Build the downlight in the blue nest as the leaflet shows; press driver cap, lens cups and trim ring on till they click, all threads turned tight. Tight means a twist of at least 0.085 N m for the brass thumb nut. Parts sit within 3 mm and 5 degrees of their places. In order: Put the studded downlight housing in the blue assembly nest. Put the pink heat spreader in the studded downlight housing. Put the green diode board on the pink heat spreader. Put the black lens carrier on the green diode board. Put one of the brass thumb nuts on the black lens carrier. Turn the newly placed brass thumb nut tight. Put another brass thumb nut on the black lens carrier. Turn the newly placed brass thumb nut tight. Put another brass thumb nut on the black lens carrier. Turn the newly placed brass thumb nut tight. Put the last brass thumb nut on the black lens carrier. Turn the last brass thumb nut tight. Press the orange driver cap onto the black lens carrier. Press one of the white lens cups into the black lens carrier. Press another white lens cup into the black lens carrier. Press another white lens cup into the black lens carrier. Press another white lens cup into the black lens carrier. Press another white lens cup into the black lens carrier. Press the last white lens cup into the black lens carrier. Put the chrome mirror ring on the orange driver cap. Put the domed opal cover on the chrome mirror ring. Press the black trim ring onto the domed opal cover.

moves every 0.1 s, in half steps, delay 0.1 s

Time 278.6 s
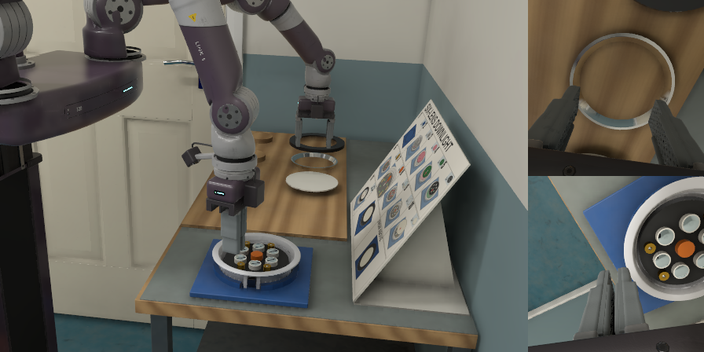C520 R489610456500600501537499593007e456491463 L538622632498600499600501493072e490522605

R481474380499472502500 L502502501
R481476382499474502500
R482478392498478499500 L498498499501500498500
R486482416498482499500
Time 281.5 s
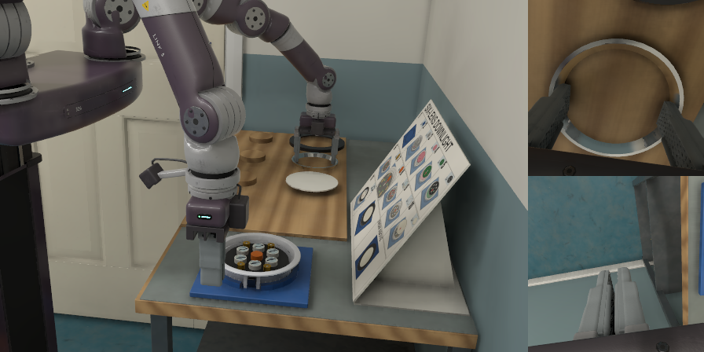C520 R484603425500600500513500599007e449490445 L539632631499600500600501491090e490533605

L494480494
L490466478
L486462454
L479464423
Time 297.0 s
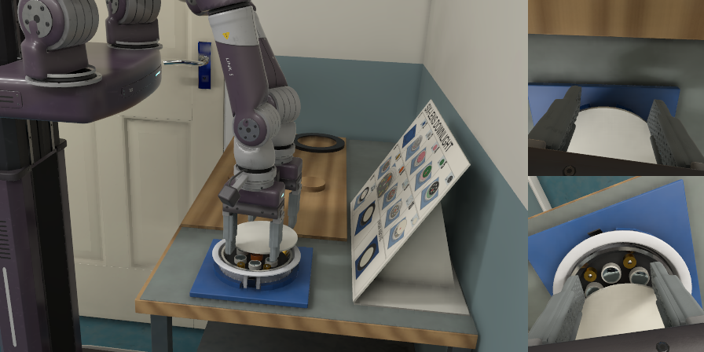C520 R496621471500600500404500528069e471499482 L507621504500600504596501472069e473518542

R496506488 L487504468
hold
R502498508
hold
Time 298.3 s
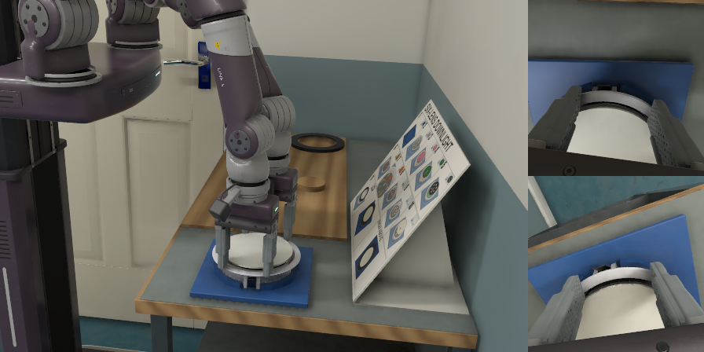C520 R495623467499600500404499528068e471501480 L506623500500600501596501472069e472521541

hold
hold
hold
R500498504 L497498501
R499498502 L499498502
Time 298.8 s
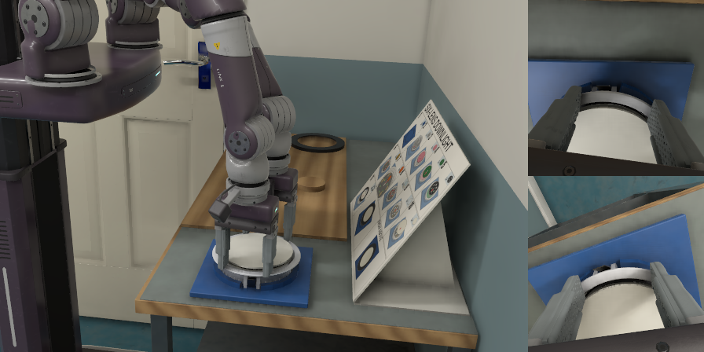C520 R495623467499600500404499529068e471501480 L506623500500600501596500472069e472521541

L498496503
R498494499 L498494503
R497490498500502500508 L499492506500502500508
R495476497 L499478509
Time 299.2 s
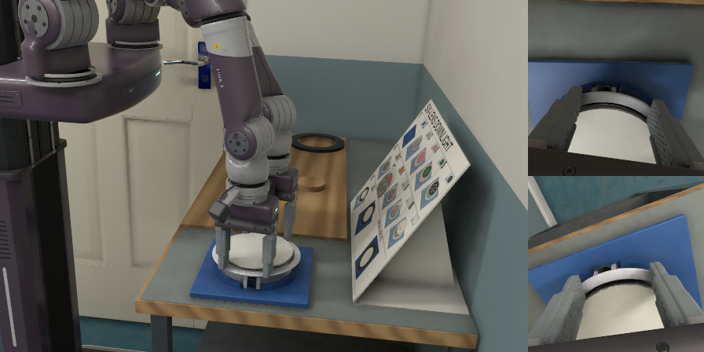C520 R495623467500600500404499529070e471501479 L506623500500600501596501472070e473520542

R496460495 L499460509
R498450496 L500448507
R497450498 L500450507
R497466501 L499466506
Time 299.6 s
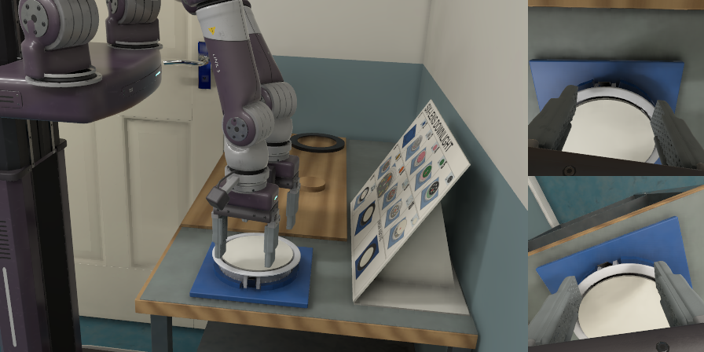C520 R495614465500600500405500530076e468493480 L507615502500600500596500471076e472511543

R499488502
hold
hold
hold
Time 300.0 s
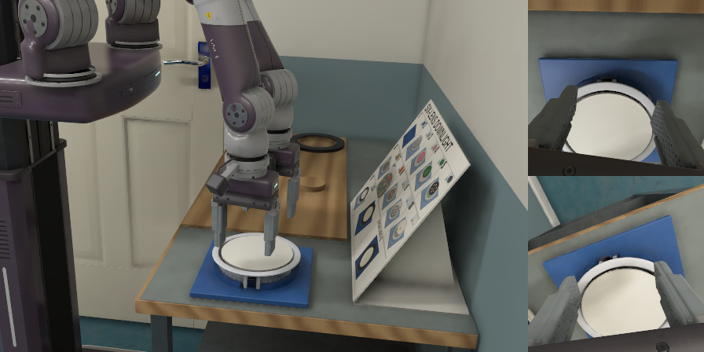C520 R495612465499600500405499530076e467492480 L507612502500600501596501471076e472510543

hold
R497496505 L498498503
R499496506 L499498506
hold
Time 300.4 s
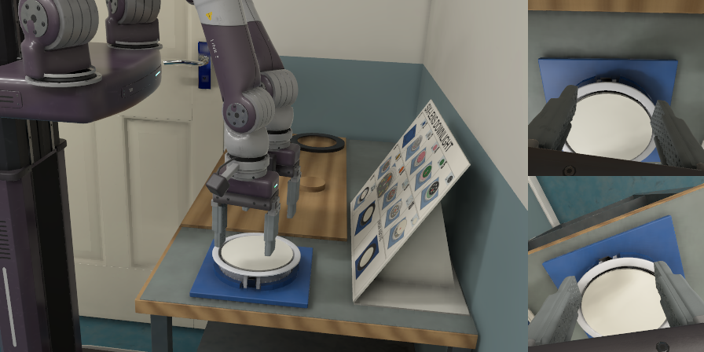C520 R494612466499600500405499530076e467492480 L506612502500600501596501471076e472510543

hold
hold
R503496495500490500460 L502498520498496499468
R510494487500480500460 L504500543498494499500
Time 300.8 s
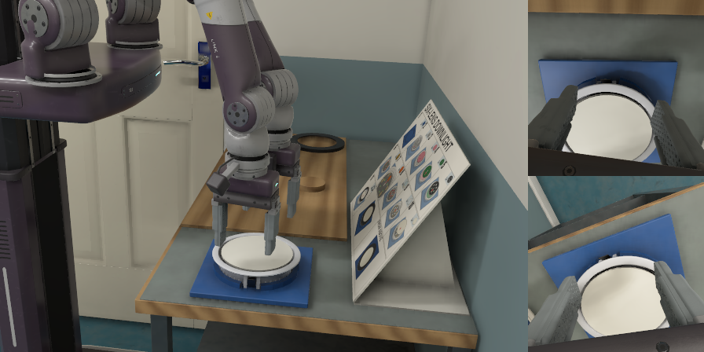C520 R495612466499600500404499529076e467492480 L507612503500600501596500471071e473509544

R519494477500468500460 L508502574500490500500
R525492471500458500460 L511504599500486500500
R521492473498462499466 L515504613500484500500
R514494481498474499500 L515504620502482501500
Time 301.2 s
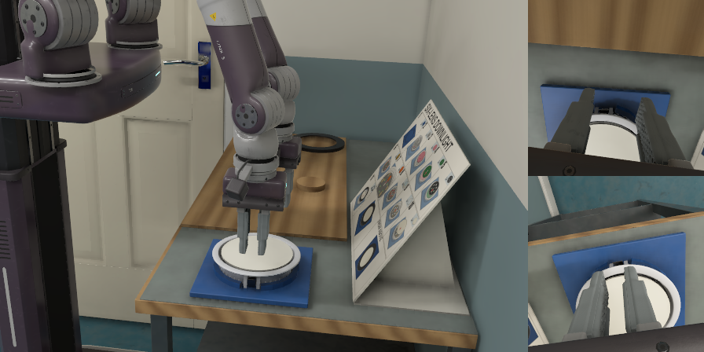C520 R499611460499600501400499504000e468493477 L509613520500600500598500480044e477501553

R508494491 L514506624502482501500
R500496500500496500500 L515506623502482501500
R499498502 L515506623503482499500
L517506624501482498500
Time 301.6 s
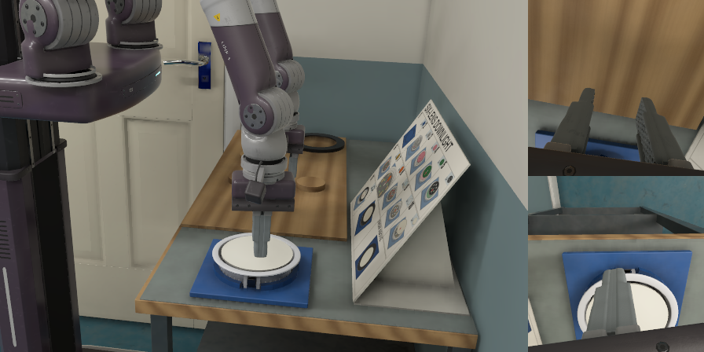C520 R501610458499600501400499495000e469494477 L513615546499600499600501493044e483496567

L516504621500482500500
L515506623502482501500
L514506624503482499500
L517506624503484499500
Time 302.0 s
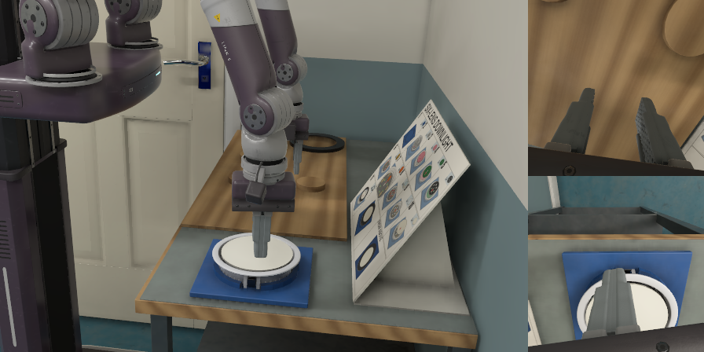C520 R501610458499600501400499495000e469494477 L516616572499600499600501507044e489495584

L517506624503484499500
L516506621503482499500
L516506621503482499500
L518506622503482499500
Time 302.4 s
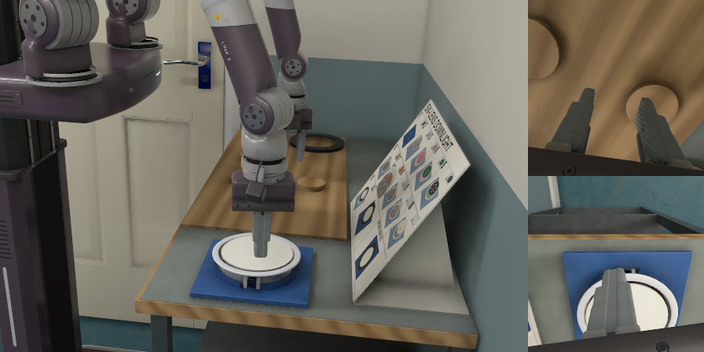C520 R501610458499600501400499495000e469494477 L520618598499600499598501520044e492496602

L517506624502482501500
L515504623500482500500
L517504624501482498500
L517506624503482499500
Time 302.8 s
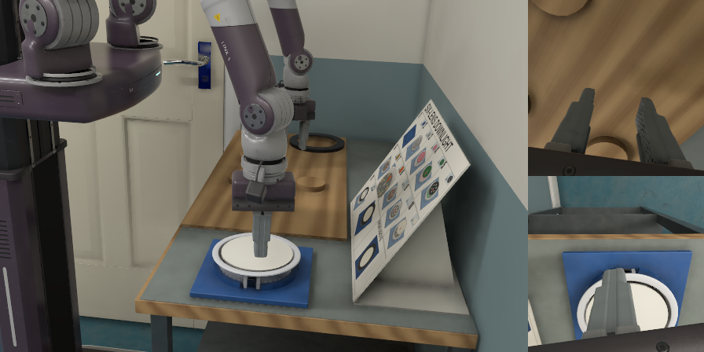C520 R501610458499600500400499495000e469494477 L524619624499600498594501533044e492500620

R497498501 L516506621503482499500
L516506621503482499500
L519504618503484499500
L516504607503486499500
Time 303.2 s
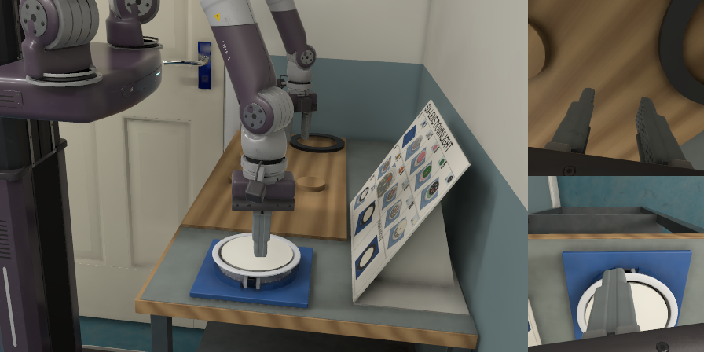C520 R501610458499600500400499495000e468494477 L527621650499600499589501545044e491507635

L510502582503488499500
L507500554503492499500
L504498528
hold
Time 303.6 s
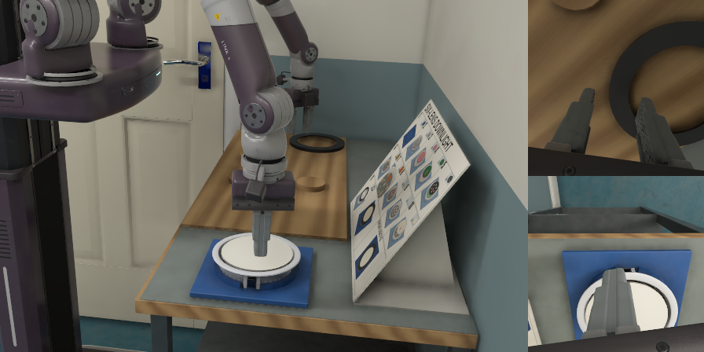C520 R501610458499600500400499495000e469494477 L530622666499600499586501552044e490512642

hold
hold
hold
hold
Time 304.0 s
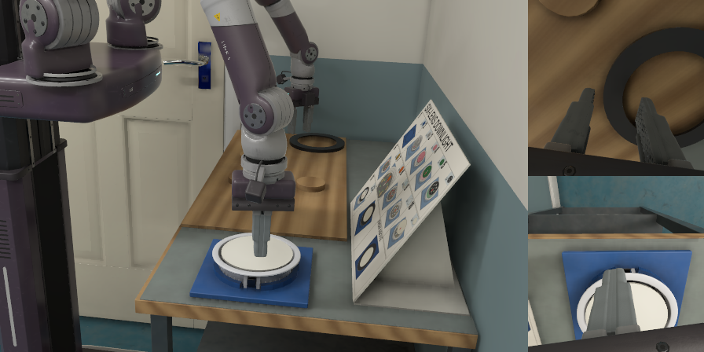C520 R501610458499600500400499495000e469494477 L530622666499600500586501552044e490512642

R499500497 L500498496
R498500496
hold
R498498499
hold
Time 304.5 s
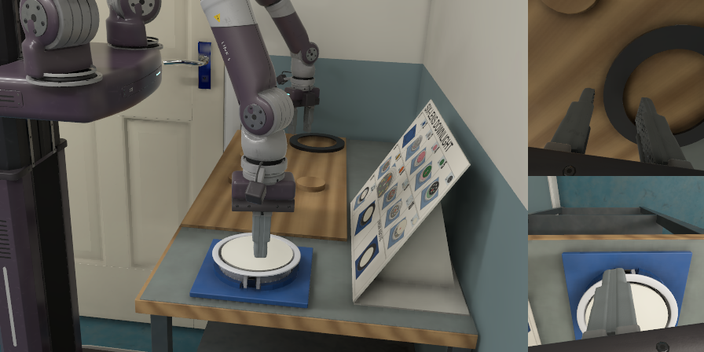C520 R501610458499600500400499495000e469494476 L530622666499600500586501552044e490512641

L497500501
L497510498
L497522498
L497534498
L496540500
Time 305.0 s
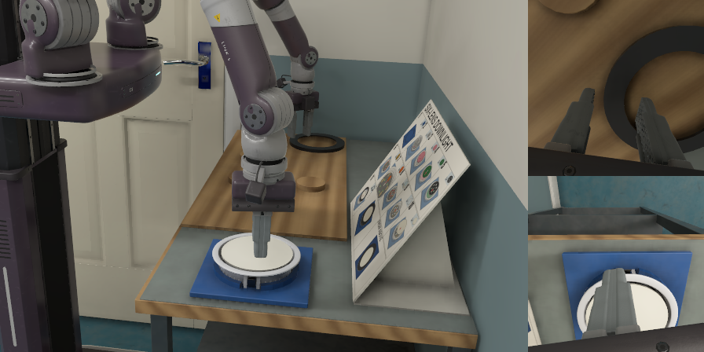C520 R501610458499600500400499495000e469494477 L530626666499600500586501552044e490516642

L496532500
L498518499
L498506499
hold
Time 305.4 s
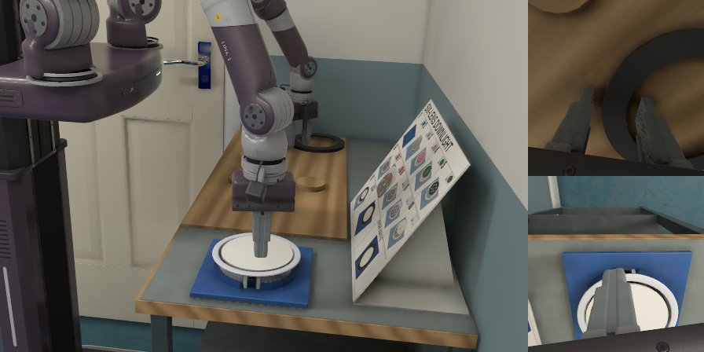C520 R501610458499600500400499495000e469494477 L529632666499600500586501552044e491521642

hold
L498498499500498500460
L498498499500498500460
L498498499500500500461
hold
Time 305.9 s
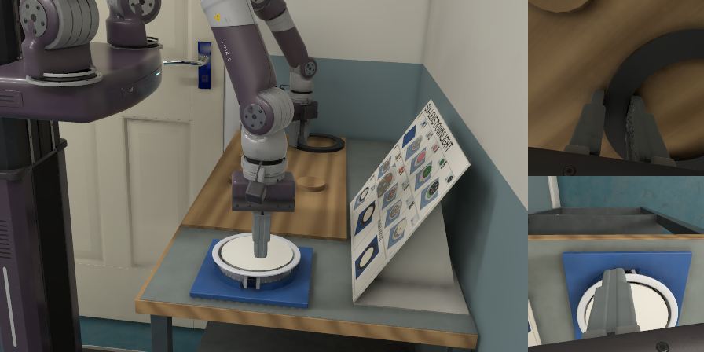C520 R501610458499600500400499495000e469494477 L529632666499600500585501552024e491521642

hold
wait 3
L498490499
L498480496
L494468482
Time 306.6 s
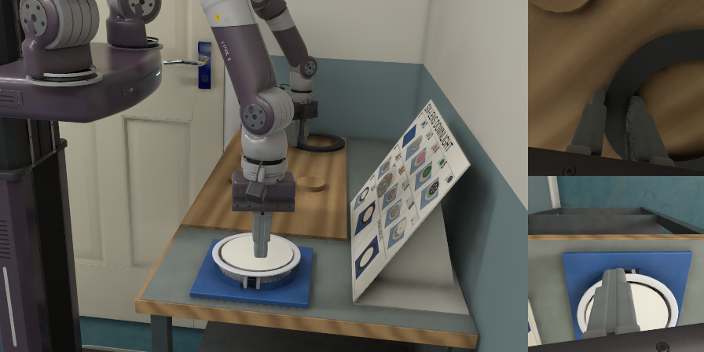C520 R501610458499600500400499495000e469494477 L529630665499600500585501552024e491519642

L491462461
R497500498 L486466432
L482472408
L478478392
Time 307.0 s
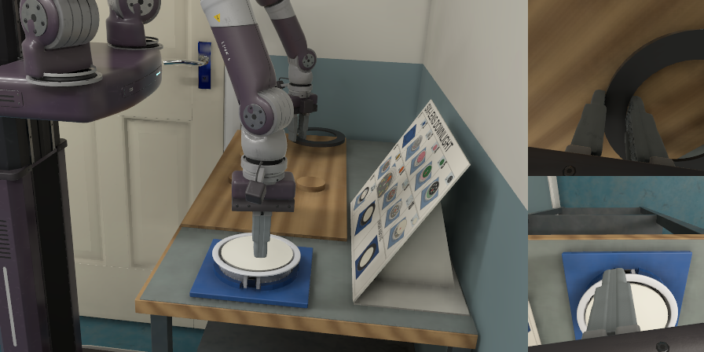C520 R501610458499600500400499495000e469494476 L527623652500600501585500552024e491508634

L478480385
L478482385497504501500
L478486385497512501500
L478490385498524499500
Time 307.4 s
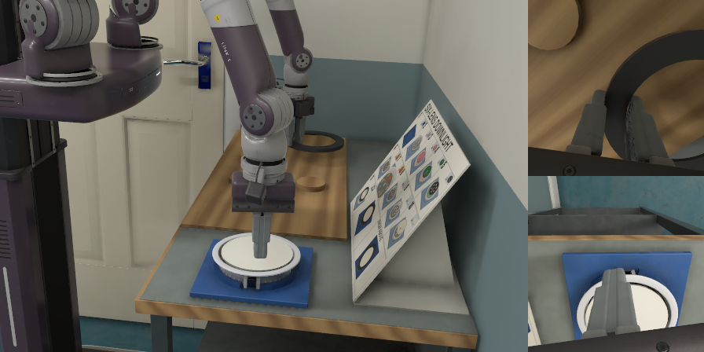C520 R501610458499600500400499495000e469494476 L523620627500600500587500549024e492500619

L476494384498536499500
L477496382499548502500
L479498383499554502500
L477498382497556501500
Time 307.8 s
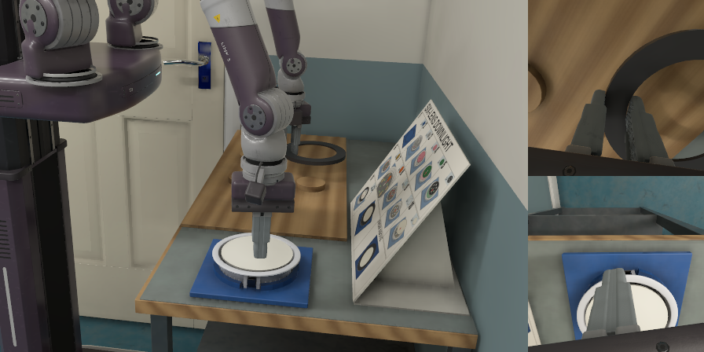C520 R501611458499600500400499495000e469494476 L518619602499600501598500518024e492497602

L477498382497556501500
L479498386498556499500
L478500385498556499500
L479500383497556501500
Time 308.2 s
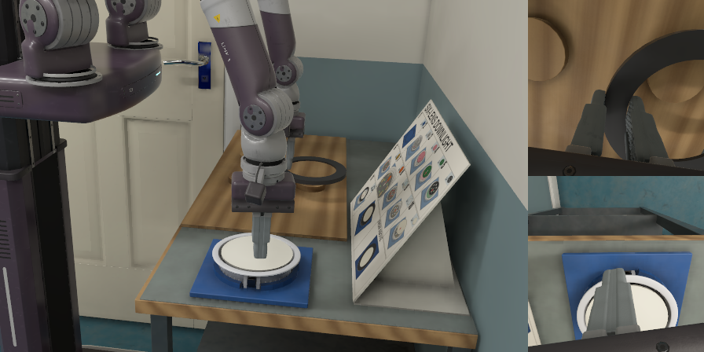C520 R501611458499600500400499495000e469494476 L514619577500600501597500476024e488496583

L479498383497556501500
L479498386497556501500
L479500383497556501500
L479498383497556501500
